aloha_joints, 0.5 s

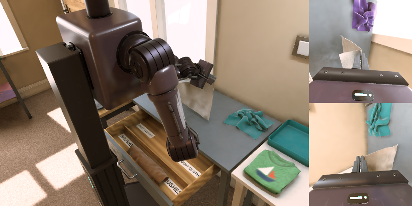R joints 3 18 -51 131 78 -61 -120, 469 -116 1073, 81 0 -59, -59 0 -81, 2. L joints 6 22 -23 122 -62 -83 2, 466 115 1003, 58 0 -81, 81 0 58, 3. Torso joints 847. Base. Camera -241 -682 1613, 45 67 -59, 79 -61 -10
[0.107, 0.384, -0.396, 2.132, -1.075, -1.445, 0.032, 0.02, 0.050, 0.323, -0.887, 2.283, 1.369, -1.063, -2.093, 0.02, 0.847, 0.000, 0.000, 0.000]

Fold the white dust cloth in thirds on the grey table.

[0.191, 0.268, -0.325, 1.920, -1.118, -1.423, -0.059, 0.03, 0.055, 0.269, -0.751, 2.138, 1.084, -1.134, -1.899, 0.03, 0.848, 0.000, 0.000, 0.000]
